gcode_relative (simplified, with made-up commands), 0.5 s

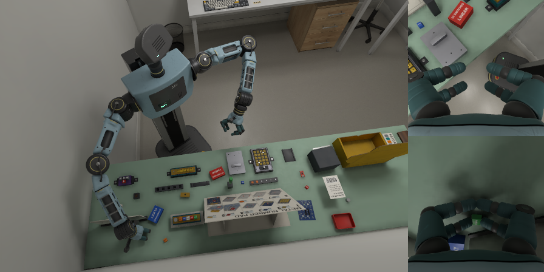R 513 -509 815, 0 -1 -100, -75 -66 0, 0, tips 19 -6 108, 19 8 108, -19 15 109, -19 -14 109. L 382 184 929, 20 -58 -79, -94 -33 0, 29, tips 19 22 109, 19 -23 109, -19 -22 109, -19 23 109. Base. Camera 811 -217 2055, -40 22 -89, 58 81 -6

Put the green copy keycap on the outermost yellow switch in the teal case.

T1 G91 G1 X0.1 Y0.4 Z49.2 A0.0 B0.0 C0.0 S0.1
T1 M100 (thumb) 0.0 2.2 -0.6
T1 M100 (index) 0.0 -3.1 -1.2
T1 M100 (middle) 0.0 -1.9 -1.8
T1 M100 (ring) 0.0 1.9 -1.7
